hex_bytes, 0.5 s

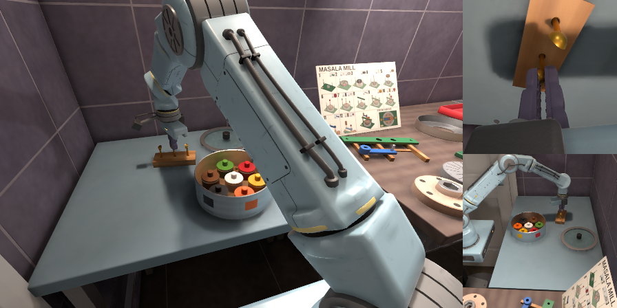R -185 338 593, -1 100 0, 60 0 -80, 5. Camera 402, 0 53 85, 100 0 0

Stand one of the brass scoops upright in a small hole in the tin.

8668AC4CD80480384FFFF
